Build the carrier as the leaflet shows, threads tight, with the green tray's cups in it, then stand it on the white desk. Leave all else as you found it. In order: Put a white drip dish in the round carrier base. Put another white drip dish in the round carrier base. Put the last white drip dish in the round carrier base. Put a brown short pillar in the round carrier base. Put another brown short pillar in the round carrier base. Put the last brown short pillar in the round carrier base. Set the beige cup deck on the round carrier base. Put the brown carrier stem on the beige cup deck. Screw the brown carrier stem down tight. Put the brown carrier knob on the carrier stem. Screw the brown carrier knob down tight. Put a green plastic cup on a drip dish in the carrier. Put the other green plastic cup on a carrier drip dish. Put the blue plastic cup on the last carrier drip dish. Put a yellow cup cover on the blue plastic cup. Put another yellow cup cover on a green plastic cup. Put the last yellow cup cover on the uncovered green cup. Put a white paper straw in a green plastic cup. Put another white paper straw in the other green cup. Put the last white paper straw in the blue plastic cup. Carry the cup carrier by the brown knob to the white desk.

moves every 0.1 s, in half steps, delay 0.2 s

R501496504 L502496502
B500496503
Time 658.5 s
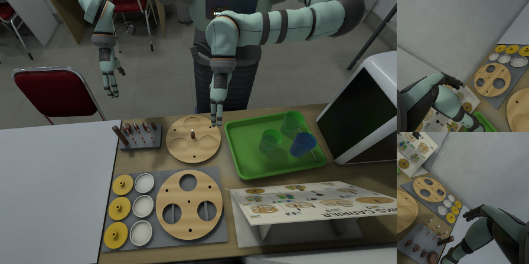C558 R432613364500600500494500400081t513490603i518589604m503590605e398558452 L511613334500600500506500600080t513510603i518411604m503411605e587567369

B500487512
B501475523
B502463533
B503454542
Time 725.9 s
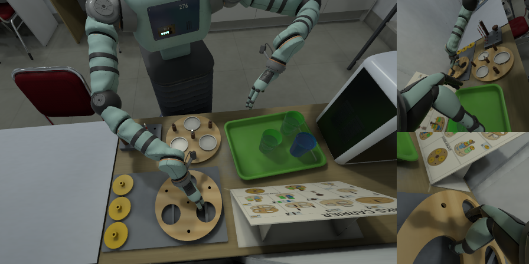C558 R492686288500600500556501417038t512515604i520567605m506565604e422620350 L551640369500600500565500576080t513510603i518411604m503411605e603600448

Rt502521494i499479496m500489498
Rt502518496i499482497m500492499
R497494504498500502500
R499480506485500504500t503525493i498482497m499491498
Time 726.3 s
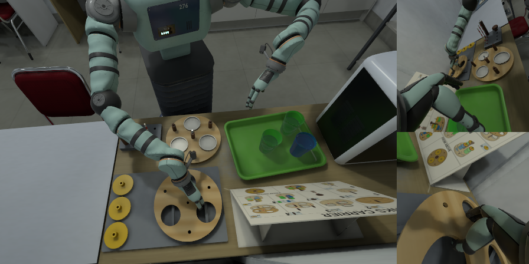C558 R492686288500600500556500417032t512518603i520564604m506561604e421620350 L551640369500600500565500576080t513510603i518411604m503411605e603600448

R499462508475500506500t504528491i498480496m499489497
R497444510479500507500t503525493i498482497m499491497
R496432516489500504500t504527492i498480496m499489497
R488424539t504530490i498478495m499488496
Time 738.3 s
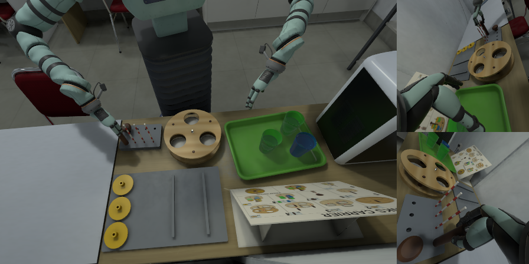C558 R415658347500600500572500431015t513525604i520553606m505553605e347591410 L550640369500600500565500576080t513510603i518411604m503411605e594589452

R500460502t501512497m500495498e492482497
R503438509i499494498e486466496
R509426522500496500500t501513497i499493498e483452495
R527432534500494500500t501514495i499492497m499494497e489464494
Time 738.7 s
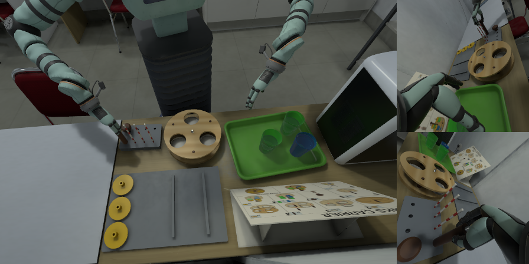C558 R415653347500600500572500431015t513525604i520553606m505553605e345587410 L550640369500600500565500576080t513510603i518411604m503411605e594589452

R556458543502492500500t502516495i499491497e503506490
R581480541502490500500e526548478
R597490525500490500500
R606492510500490500500
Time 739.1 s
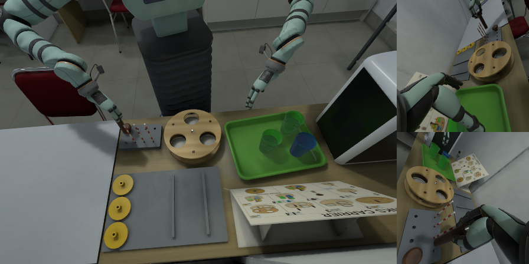C558 R424642355500600500576500435014t513526604i520552605m505553605e347587407 L550640369500600500565500576080t513510603i518411604m503411605e594589452

R609492504500492500500
R607490500500492498500
R606488498500492498500
R606490496500492500500
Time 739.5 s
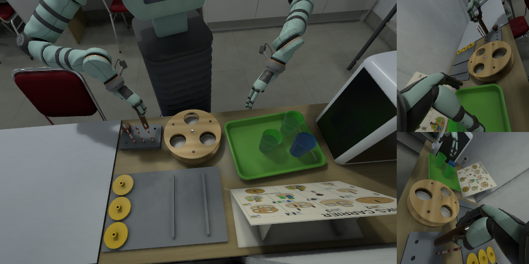C558 R448641356499600500580501440014t513526604i521552605m505553605e363603394 L550640368500600500565499576080t513510603i518411604m503411605e594589452

R608490496500492500500e603540451
R606488496500492498500e603532459
R602488495498492498500
R585496497498492498500
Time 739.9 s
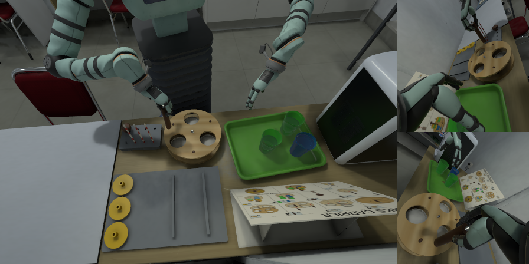C558 R472639355499600501583501445014t513526604i521552605m505553605e385611382 L550640369500600500565500576080t513510603i518411604m503411605e594588452

R557508499
R530514501500498498500
hold
R498500500
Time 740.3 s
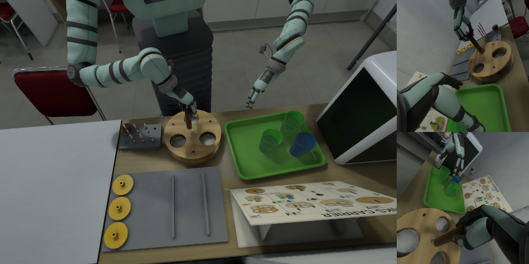C558 R489640354499600500586501449014t513526604i521552605m505553605e398614378 L551641369500600500565500576080t513510603i518411604m503411605e594588452

hold
hold
R497510504
R495522505
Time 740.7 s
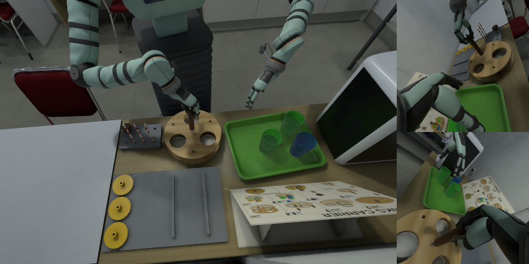C558 R489641354500600500586500449014t513526604i521552605m505553605e398614378 L551640369500600500565500576080t513510603i518411604m503411605e594588452

R495522503
R498514502
R498506502
hold
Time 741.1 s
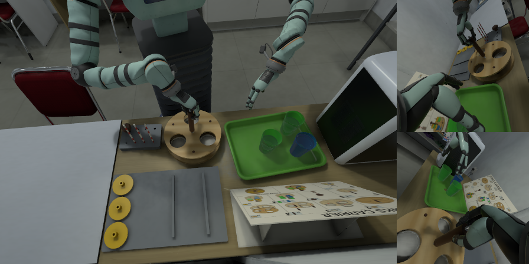C558 R489645354500600500586500449014t513526604i521552605m505553605e398615380 L551640369500600500565500576080t513510603i518411604m503411605e594588452

hold
hold
R500504502t502517494i498490496m500493497
R500510502t502513496i498492498m500495498
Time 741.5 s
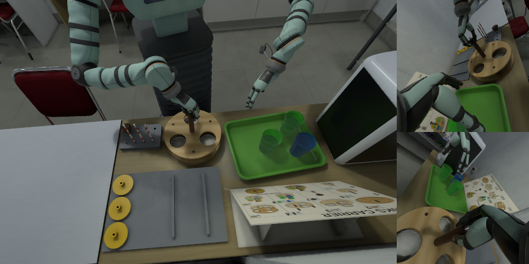C558 R489646354500600500586500449014t513526604i521552605m505553605e397615381 L551640369500600500565500576080t513510603i518411604m503411605e594588452

R498506500t501505499i499498499m500498499
R498496498500492500500t500499500i500501500m500501500
R498496500500456500500t500499500i500502500m500501500
R498498502500418500500t500499500i500502500m500502500e486448447
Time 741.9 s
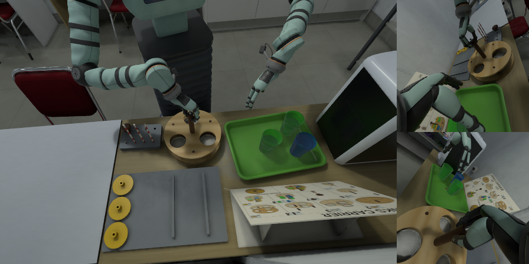C558 R489647354500600500587500451016t513525605i520553605m505554605e397615380 L551640369500600500565500576080t513510603i518411604m503411605e594588452

R498496500500400500500t500498500i500502500m500503500
R498496498500396498500t500495500i500506500m500505500e522452449
R498496500502398498500i500505500
R500494502502396500500m501502500
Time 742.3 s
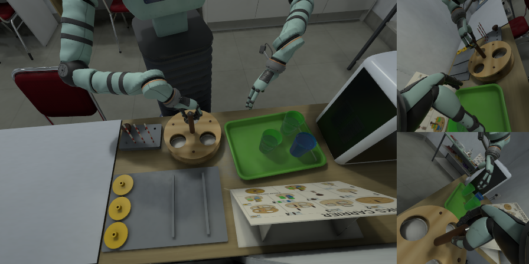C558 R489648354500600499598501519022t513522605i520556605m505557605e397604369 L551640369500600500565500576080t513510603i518411604m503411605e594588452

R500494502500396500500t500499500
R500496502500396500500
R500496502502396500500
R500496502502396500500
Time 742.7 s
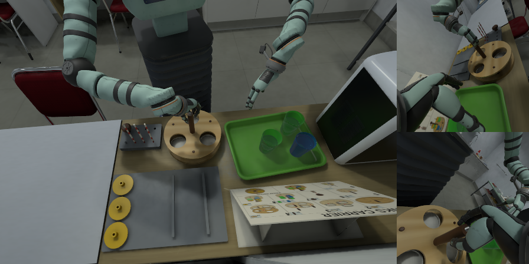C558 R489648354500600499556500583028t513519605i520560605m505559605e412597361 L551640369500600500565500576080t513510603i518411604m503411605e594588452

R498496502500396500500
R498496502498396502500
R500496502498396502500
R498494502500396502500
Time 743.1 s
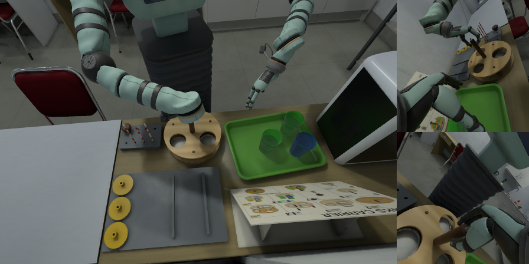C558 R489648354501600500481500598028t513519605i520560605m506559605e431591359 L551640369500600500565500576080t513510603i518411604m503411605e594588452

R498496502500396502500e557476509
R498496502498396500500t500504500i500497500m500498500e544468501
R498496502498396500500t500506500i500495500m500496500e531462495
R496496501500404502500i500495500m500496500e519468495
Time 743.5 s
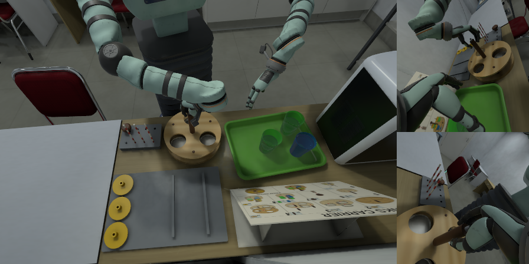C558 R489647354501600500417500555027t513520605i520559605m506559605e443585360 L551640369500600500565500576080t513510603i518411604m503411605e594588452

R496498501500440502500t500501500i500498500m500498500
R498498502500488500500t500505498i499498499m500499499
R498500502500544500500t501512496i499495498m500496498
R498498500500588500500t502518494i499492497m499493497
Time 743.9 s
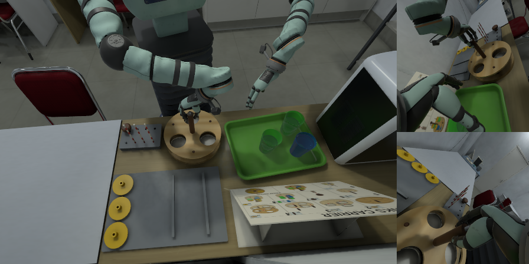C558 R489648354500600500401500514019t513524604i520555605m505555605e445581360 L551640369500600500565500576080t513510603i518411604m503411605e594589452

R498498500500606500500i499492498
R496496501500610500500
R494496501500610498500i498491498
R496496501500610498500t504516495
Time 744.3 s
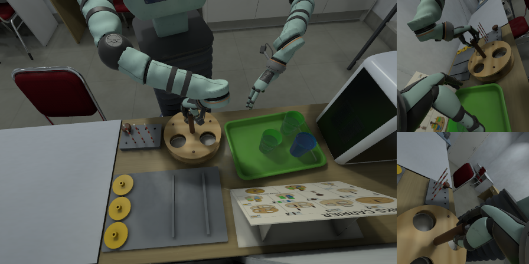C558 R489648354499600500436500577014t511527604i520554605m505553603e442580358 L551640369500600500565500576080t513510603i518411604m503411605e594589452

R495496503500610500500i498491497
R495498503500610500500
R495498503500612498500t504514495i499492497m501497499
R495496503500612498500t504514496i499493498
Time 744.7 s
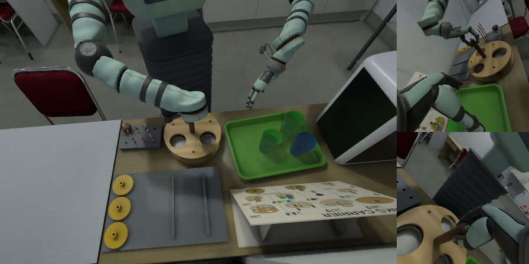C558 R489648354499600499503501600014t511526604i520553605m504552603e430582355 L551640369500600500565500576080t513510603i518411604m503411605e594588452

R495496503502610498500t504513496
R497498504500610498500
R497498504500608498500t504512496m500497499
R495498503500604498500i499494498e446494510
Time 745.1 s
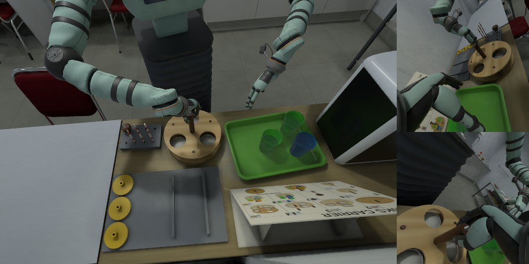C558 R489648353499600499583502556015t512526604i520554605m505553604e404583355 L551640369500600500565500576080t513510603i518411604m503411605e594588452

R497498506500602498500e456534526
R499498506500604498500t504513496i498492498
R501498506500608498500t504514496m500496499
R501496504498610498500t504515495i498491497m500495498
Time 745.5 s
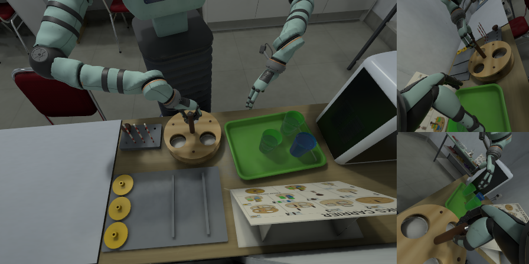C558 R488648354498600500598502481015t512526604i520554605m505553604e394589360 L551641369500600500565500576080t513510603i518411604m503411605e594589452

R501496504496612497500t504514495
R502496502496608497500t504513496i499492498m500496499
R502496502498572498500
R502496502498530500500
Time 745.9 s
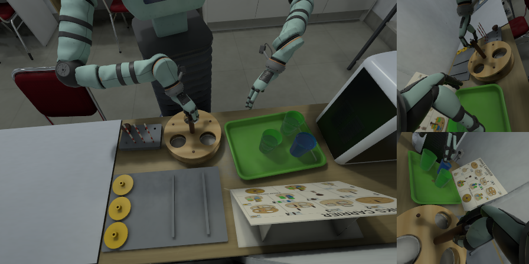C558 R488648354500600501561501420014t512526604i520554605m505553604e398602367 L550640369500600500565500576080t513510603i518411604m503411605e594589452

Rt504512497i499493498m500497499
R500496500t505510497i499494498m500498499
Rt504508498i499495499
Rt501504499i499498499m500499500
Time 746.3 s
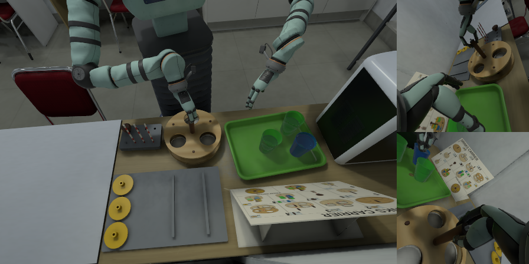C558 R488648354500600500541500409015t512526604i520554605m505553604e404610373 L550640369500600500565500576080t513510603i518411604m503411605e594589452

R500494502500498500500t499500500i500501500m500501500
R500494502500462500500t499499500i500501500
R500496502500418500500t500499500i500502500m500502500
R498498502502396498500t500498500i500502500m500502500
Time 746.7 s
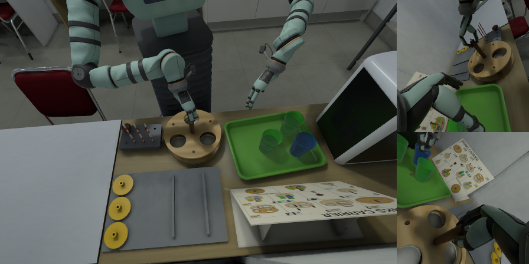C558 R489647354499600500552500415018t511524604i520555605m505554604e402607371 L551640369500600500565500576080t513510603i518411604m503411605e594589452

R496498501502392498500t500497500i500504500m500504500
R496496499502392498500
R498494500502394498500t500497500
R499494496502398498500t501498500i500501500e529442466
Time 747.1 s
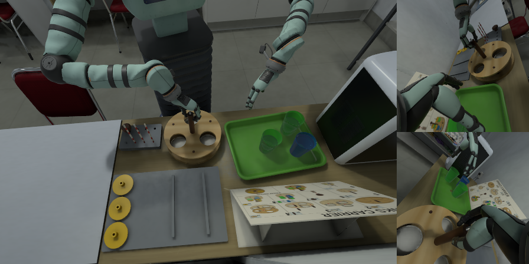C558 R489648354499600499598501479024t511521604i520558605m505558604e394589360 L550640369500600500565500576080t513510603i518411604m503411605e594589452

R501494496502400500500m500501501
R502494500502396498500
R500494502502392498500
R499494504502390500500
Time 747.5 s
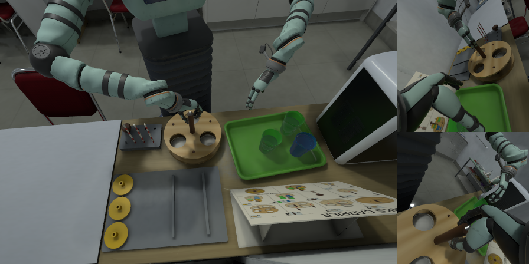C558 R489648353499600499584501554027t512520604i520559605m505559605e403582355 L551640369500600500565500576080t513510603i518411604m503411605e594589452

R499496504502390500500
R499496504502390500500
R500496502500390502500
R500496502500390502500
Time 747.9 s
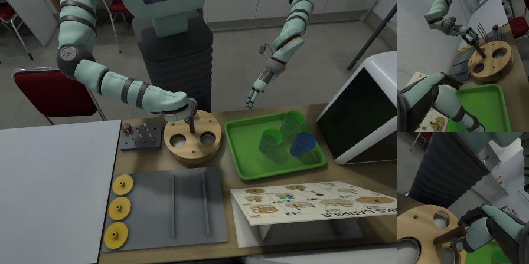C558 R489647354501600500516500599027t512520604i520559605m505559605e422583354 L551640369500600500565500576080t513510603i518411604m503411605e594589452

R499496504500390502500
R497496504498390502500
R498498502498390502500
R498498502498390502500
